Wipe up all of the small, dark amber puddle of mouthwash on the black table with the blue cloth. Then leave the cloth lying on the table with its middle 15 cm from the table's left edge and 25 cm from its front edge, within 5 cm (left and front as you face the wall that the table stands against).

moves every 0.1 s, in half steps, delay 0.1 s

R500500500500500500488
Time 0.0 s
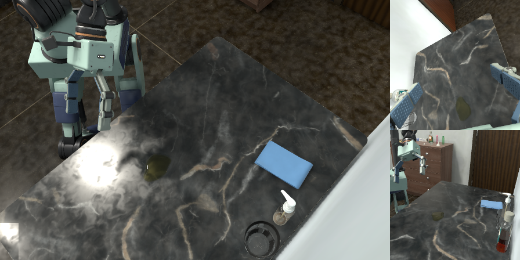C562 R428660340483568428427540556138e384556428

R508504494501496502500
R521510483502488504478
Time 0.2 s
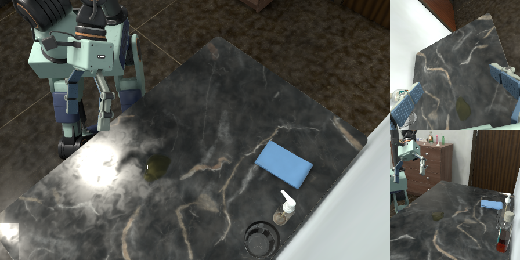C562 R429660339483568428426540555127e385556427

R536520474504480505500
R547526469505474506486
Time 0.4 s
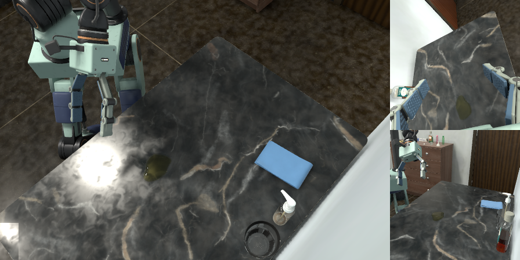C562 R432662337487569428422538550114e388555425

R557532466506470508500
R562532467506468508481
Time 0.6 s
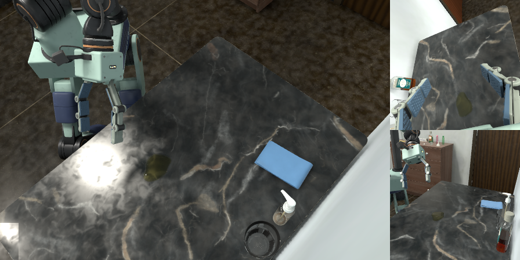C562 R439665333492570429416534542102e393555420

R566532471507464510500
R567530477504464509481
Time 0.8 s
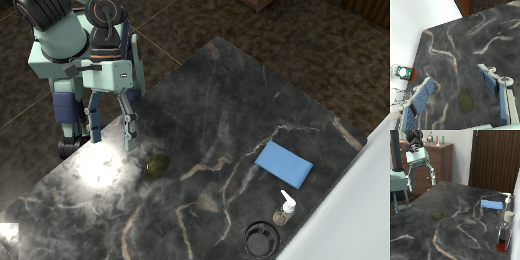C562 R446669330499572430410530532089e397556416

R567528482504464509500
R565526487502464510482
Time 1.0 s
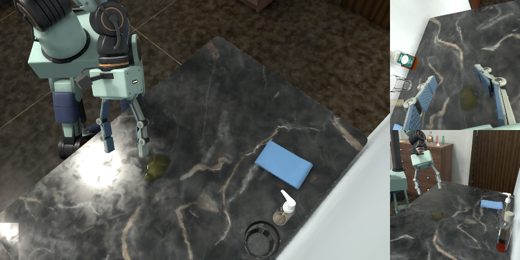C562 R453672328505573432405526520077e402556412

R565520493500464509500
R565516502498466510486
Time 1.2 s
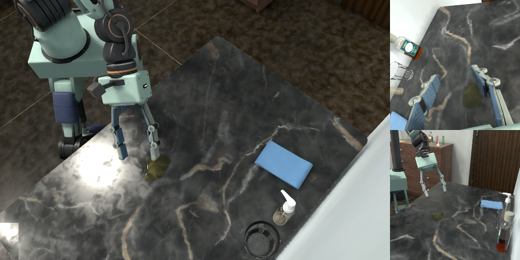C562 R462675327513573433402521504064e405557409

R567512506496466511500
R568510508494466512500
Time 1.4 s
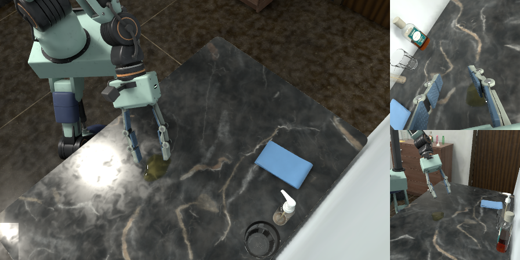C562 R467676327517573434402518495058e408558406

R570508513494466510500
R573506519494466510500
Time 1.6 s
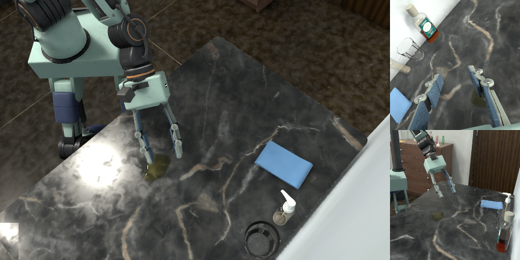C562 R475677329522572435403513482058e411559405

R577506517493466508500
R582508519493464508500
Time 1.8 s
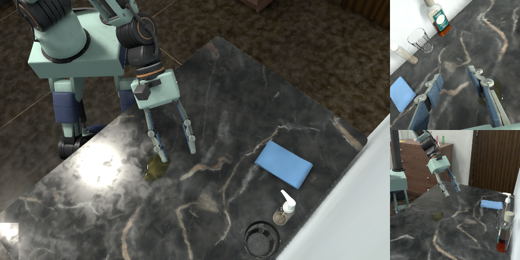C562 R483678330528572436405509469058e414560403

R590510522493464508500
R594512522494464507500
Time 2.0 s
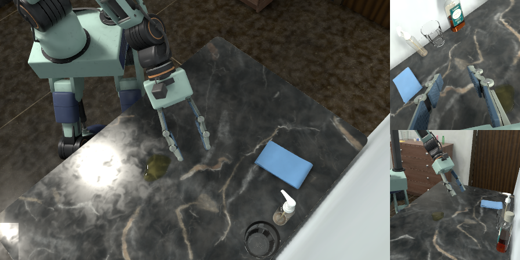C562 R493679333534571438410505456058e418562401

R595518519498466505500
R602520518500466504500
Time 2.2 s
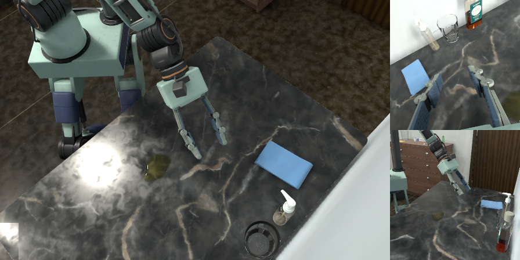C562 R503681335540571442416502445058e423564398

R601522517500468504500e550528479
R600524515502468504500e548532475
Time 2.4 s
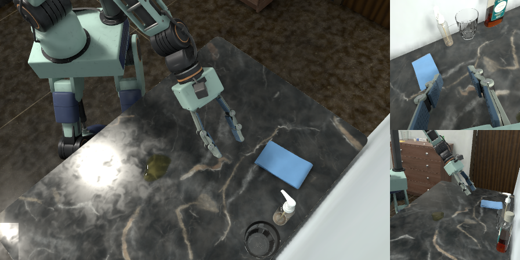C562 R514683337545572447423501436058e428567396

R597524514502470504500e545534470
R588520509501474502500e544534475
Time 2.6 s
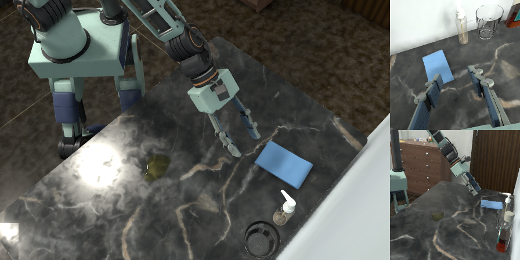C562 R524686339549573453431500428058e433571393

R572516508501478502500
R554512506501482502500
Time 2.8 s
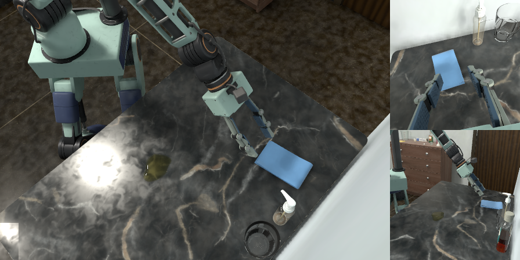C562 R533688340552574458438500422058e438574392

R532506503
R513500500501496497500
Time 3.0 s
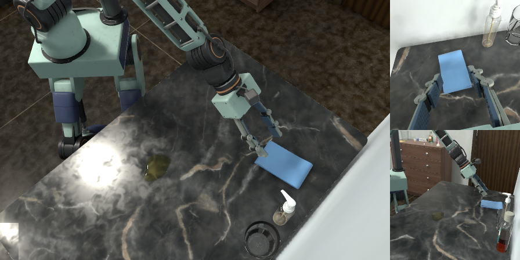C562 R536689340554575460441499419058e440576391

hold
R499498498500500500500
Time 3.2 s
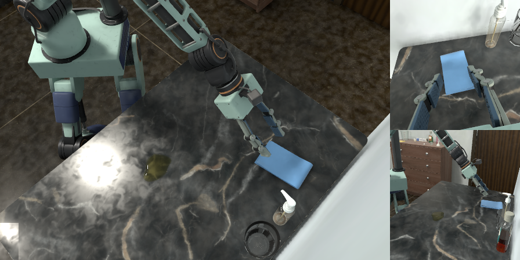C562 R537689340555574461441500419058e440576390

hold
hold
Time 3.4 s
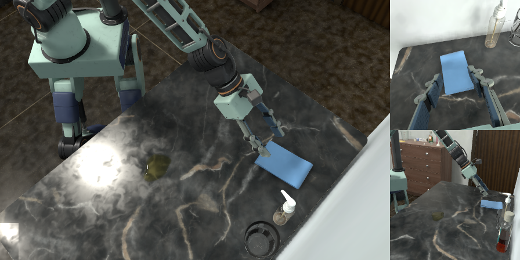C562 R537689340554574461442500419058e440576391

hold
hold
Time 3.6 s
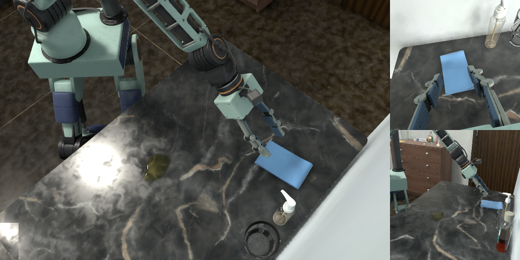C562 R537689340554574461441500419058e440576391

R514514491500500500497
R527528483500500500494
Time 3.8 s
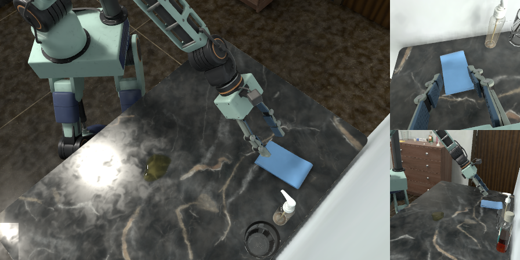C562 R538690340554574461441500419058e441577391

R538542478
R543544478
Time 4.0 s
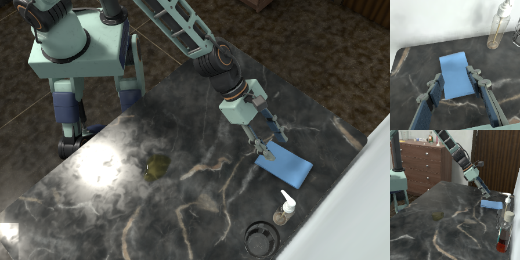C562 R542695337554574461441500419052e445581388

R535548481
R524548486
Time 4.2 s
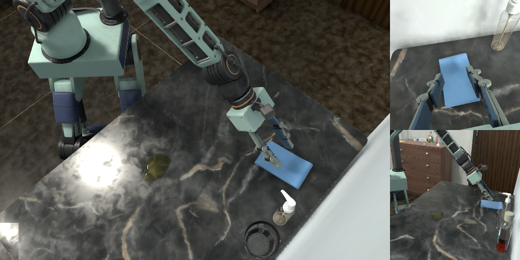C562 R546700335554575461441500419052e450586386

R514542491
R506534495
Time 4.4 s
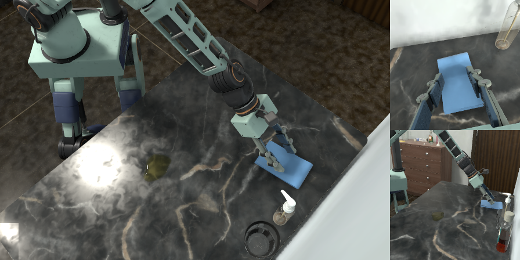C562 R547705334554575461441500419052e451590383

R504516498
R500508500500500500497
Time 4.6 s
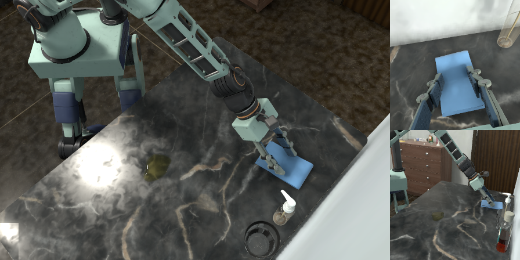C562 R548706334554574461441500419052e452591381

R500508500500500500496
R498508501500500500509
